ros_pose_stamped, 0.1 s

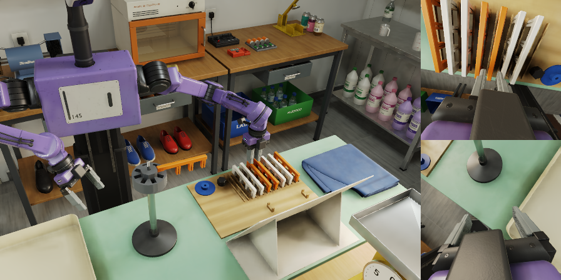R 391 -61 130, 35 44 -83, 78 -62 -1, 94. L 332 561 87, 0 0 -100, 13 -99 0, 24. Base. Camera 1311 -13 1006, -74 29 -60, 34 94 3
right_pose: {position: {x: 0.3906, y: -0.0610, z: 0.1301}, orientation: {x: -0.862, y: -0.414, z: -0.262, w: 0.129}}
right_gripper: {position: 0.0940}
left_pose: {position: {x: 0.3324, y: 0.5611, z: 0.0870}, orientation: {x: -0.998, y: -0.066, z: -0.001, w: 0.002}}
left_gripper: {position: 0.0239}
base: {forward: 0.0000, left: 0.0000, turn_left: 0.000}

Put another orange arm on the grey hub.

right_pose: {position: {x: 0.3908, y: -0.0611, z: 0.1300}, orientation: {x: -0.862, y: -0.413, z: -0.262, w: 0.129}}
left_pose: {position: {x: 0.3313, y: 0.5605, z: 0.0608}, orientation: {x: -0.998, y: -0.066, z: 0.000, w: 0.002}}
